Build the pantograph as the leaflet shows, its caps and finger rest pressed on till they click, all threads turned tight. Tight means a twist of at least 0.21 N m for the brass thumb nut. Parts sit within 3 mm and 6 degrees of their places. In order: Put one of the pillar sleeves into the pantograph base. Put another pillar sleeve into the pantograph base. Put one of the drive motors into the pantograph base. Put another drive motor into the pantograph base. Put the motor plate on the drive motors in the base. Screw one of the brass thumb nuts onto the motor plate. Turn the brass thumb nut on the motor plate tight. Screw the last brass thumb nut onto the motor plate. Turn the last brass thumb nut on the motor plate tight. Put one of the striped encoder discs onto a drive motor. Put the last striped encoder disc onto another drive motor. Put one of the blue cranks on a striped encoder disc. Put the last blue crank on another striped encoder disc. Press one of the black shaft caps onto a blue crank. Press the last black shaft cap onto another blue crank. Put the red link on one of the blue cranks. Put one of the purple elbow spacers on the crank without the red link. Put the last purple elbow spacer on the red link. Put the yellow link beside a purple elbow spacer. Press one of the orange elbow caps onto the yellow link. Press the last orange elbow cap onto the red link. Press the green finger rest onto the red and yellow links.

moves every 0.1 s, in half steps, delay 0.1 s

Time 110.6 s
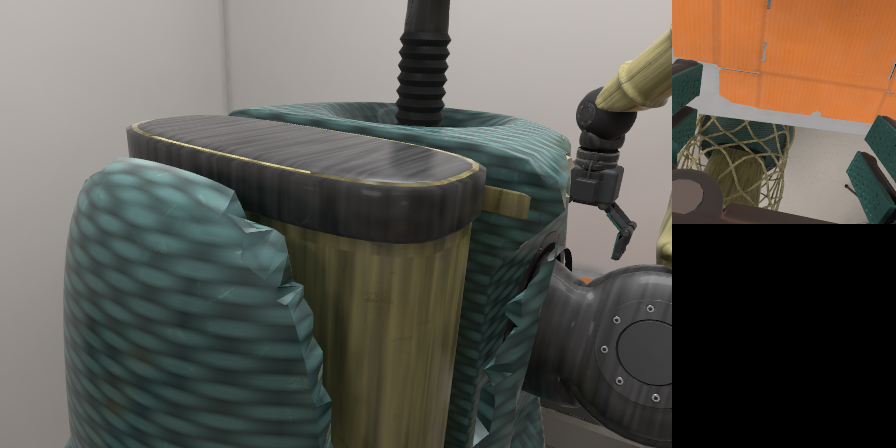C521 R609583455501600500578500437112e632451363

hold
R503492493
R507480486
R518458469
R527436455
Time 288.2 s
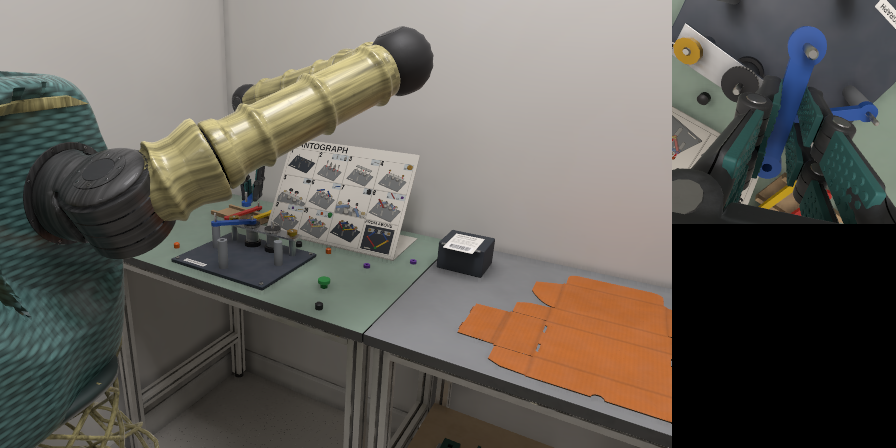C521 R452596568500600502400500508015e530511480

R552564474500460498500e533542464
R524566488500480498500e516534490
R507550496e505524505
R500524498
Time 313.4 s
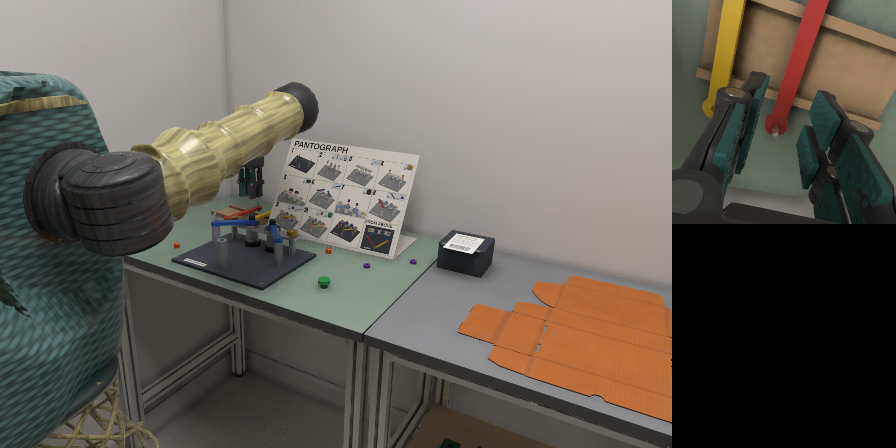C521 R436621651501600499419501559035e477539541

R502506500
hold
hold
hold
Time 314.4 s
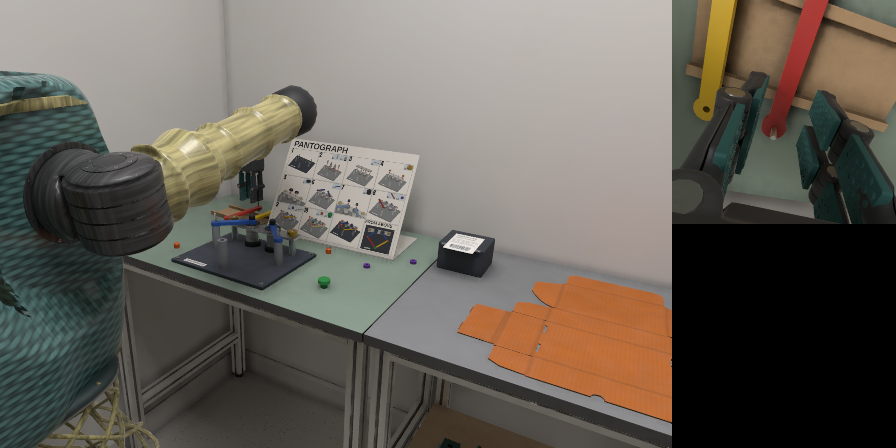C521 R436623652501600500419501559035e477540541

R479512472500502500500
R474520465
R479530472e515510495
R491536486
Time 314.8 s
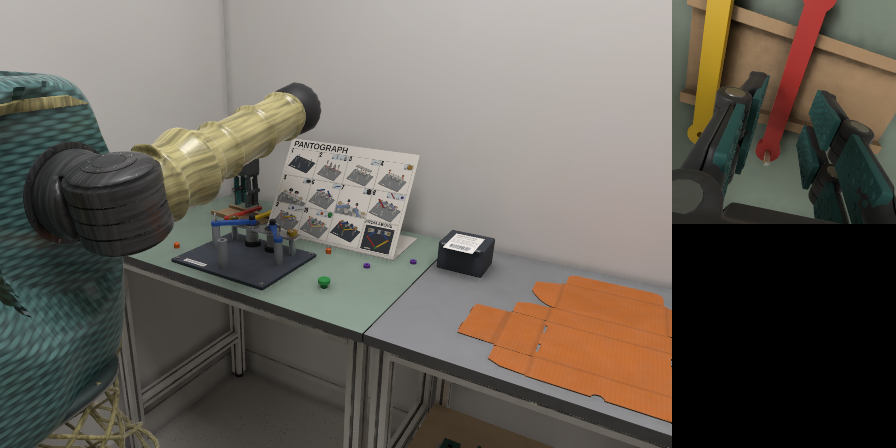C521 R432626647501600500420501560035e479538540

R497534495
R498524498
R498512498
hold
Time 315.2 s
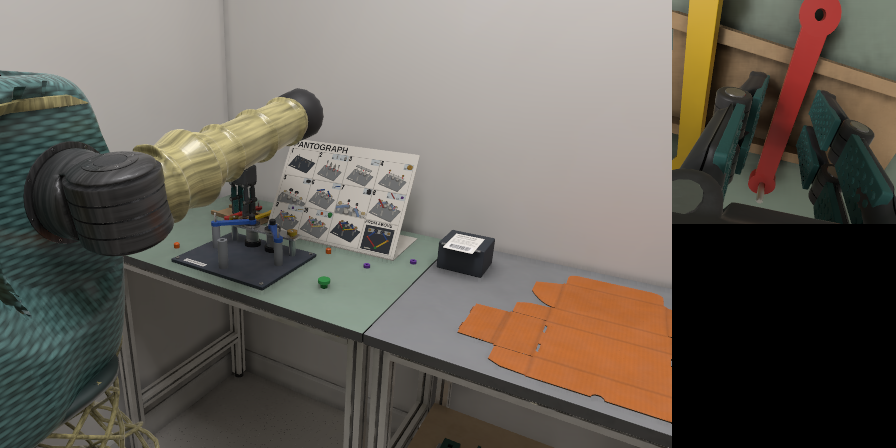C521 R430633644501600500420501560035e480542540

hold
R500500500500500500465
hold
hold
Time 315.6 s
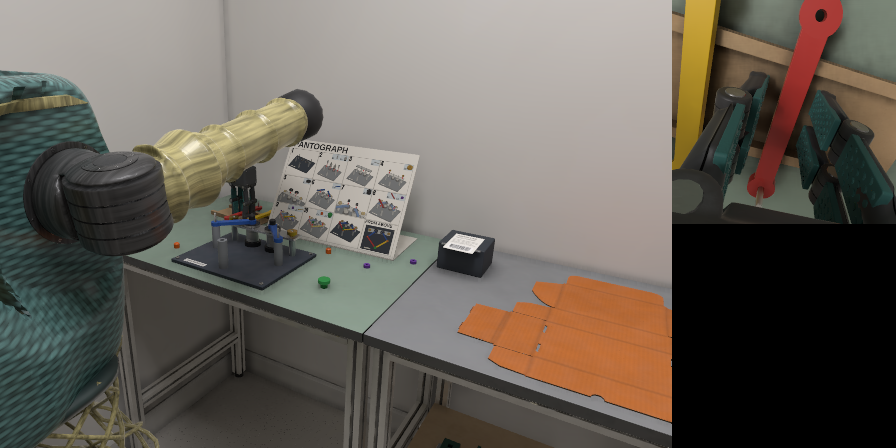C521 R430634644501600500420501560035e480542540

hold
hold
hold
R500482500
R501462496500504500500
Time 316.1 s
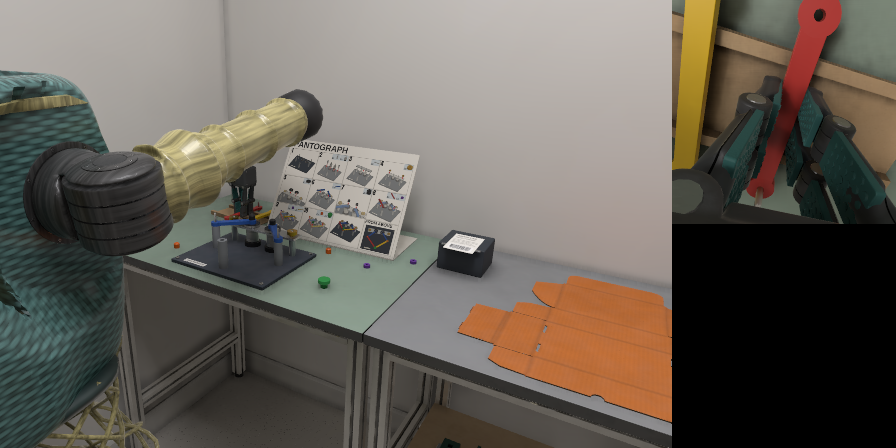C521 R430634644501600500420501560015e480542540

R499442478500520500500
R498434453500538500500e535446472
R497436425500560500500
R498450402498576502500
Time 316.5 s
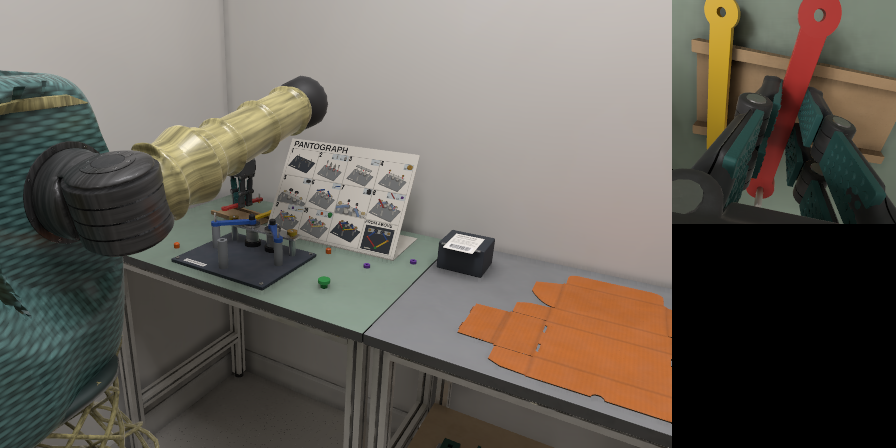C521 R430623640502600501429500571015e484533536

R498458392497582503500e551424443
R498464390496582501500e546430442
R497468388496582501500e538428442
R497468388496582501500e532426442
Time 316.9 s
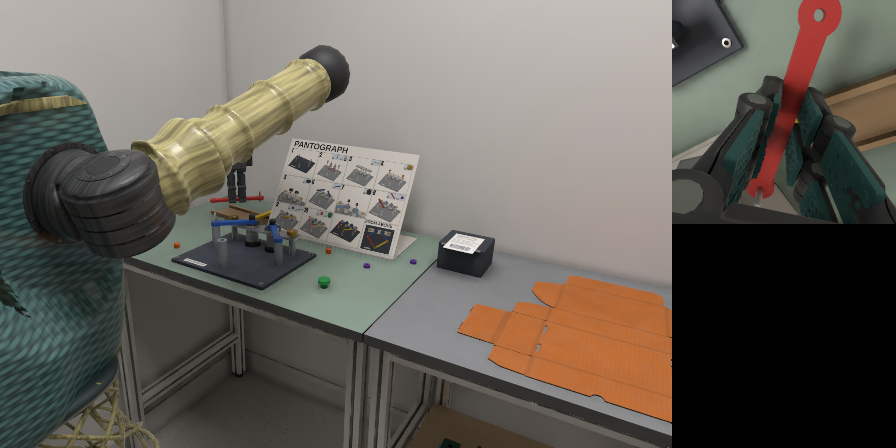C521 R430614617501600501481499598015e495516524

R497468386496584501500e525426439
R497468388498584498500e519426438
R497468388498582498500e514426435
R497470388498582500500e510424434
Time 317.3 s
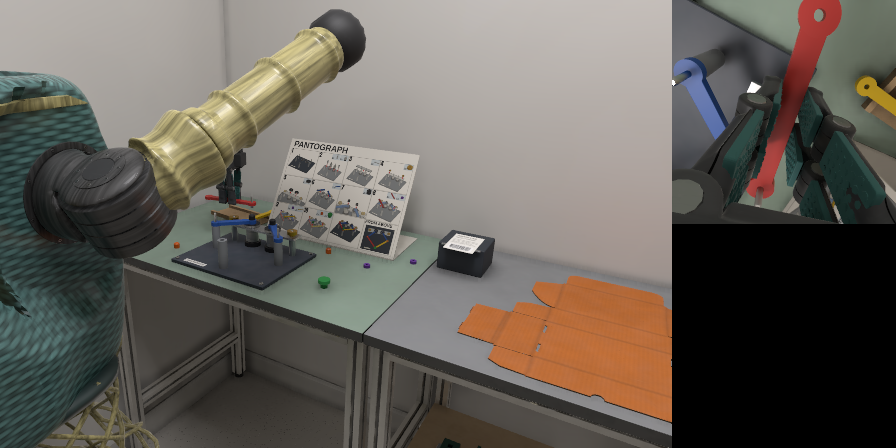C521 R429607593501600500541499591015e501500511

R497472386498584500500e505424431
R496480390496580501500e500430436
R495498407496562501500e497450451
R497516433498542500500e496472474
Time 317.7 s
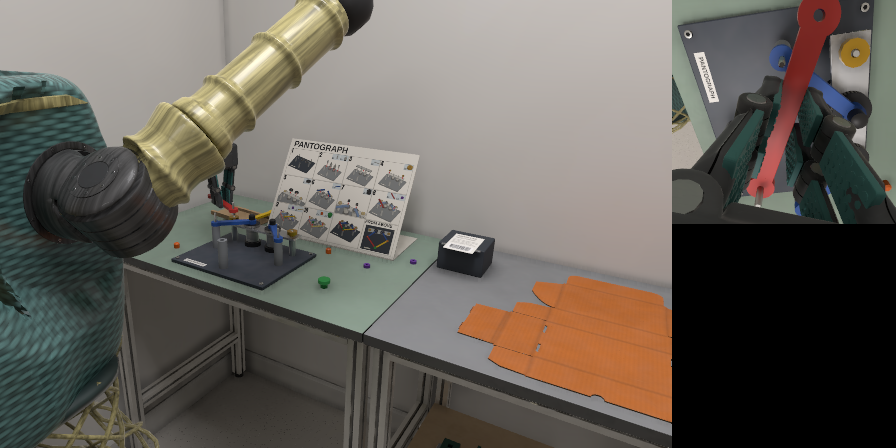C521 R428602569501600500586499551015e502483496

R500530465498522500500e495494497
R499534488e496508511
R500522498e497510513
Re499502504
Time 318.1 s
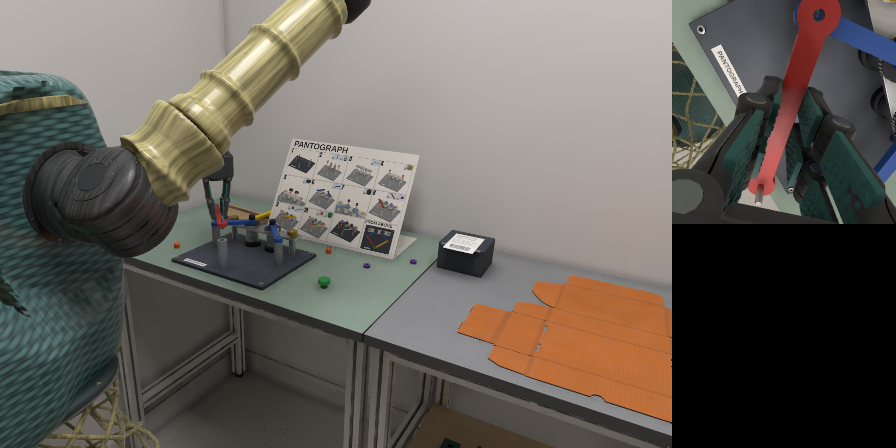C521 R428607560500600499594500533015e501481494

hold
hold
hold
hold
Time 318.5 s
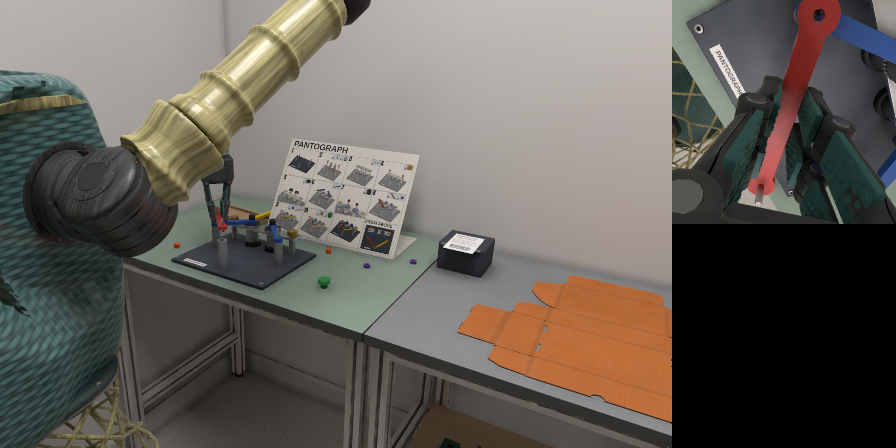C521 R428608560500600499594500533015e501481494

R498500500
hold
hold
hold
R498502500500502500500
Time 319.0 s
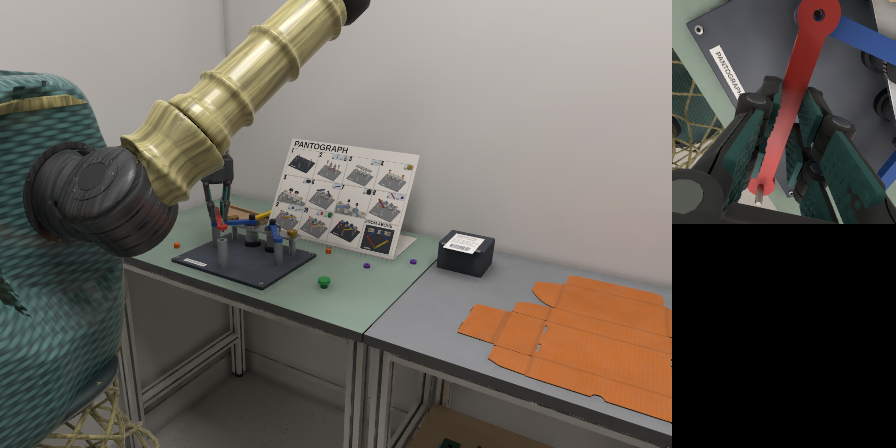C521 R428608560500600499594500534015e501481494

R497506503
R497508503500502500500
R498510500
R500510500
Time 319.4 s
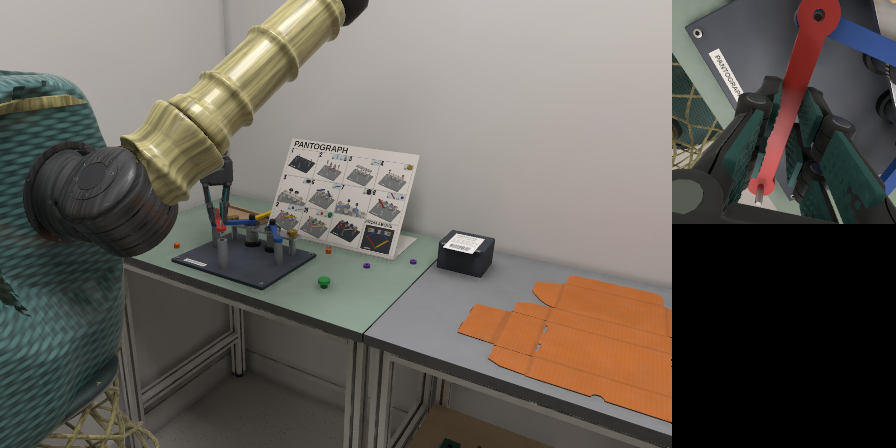C521 R428609560500600499595500532015e500481495

R500510500
R500510500
R500510500
R500508500
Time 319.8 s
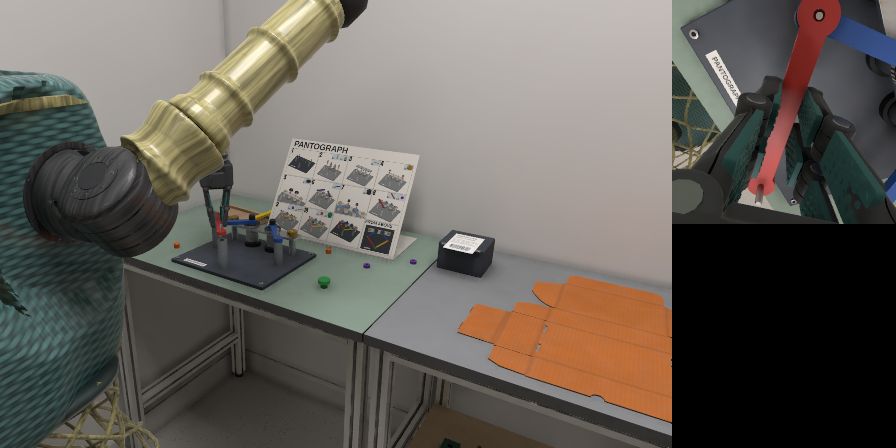C521 R428611560500600499595500532015e500482497

R500508500e501506504
R500508500e501508506
R500510500e499506506
R498510500e497504507
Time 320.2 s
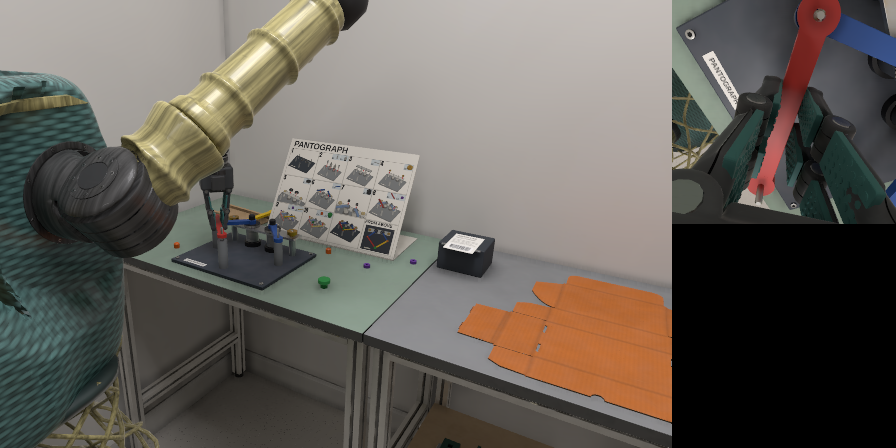C521 R428614560500600499595500532015e500483498

R498510500e497504507
R500508500e499504504
R500508500e499504504
R498506500e499504504
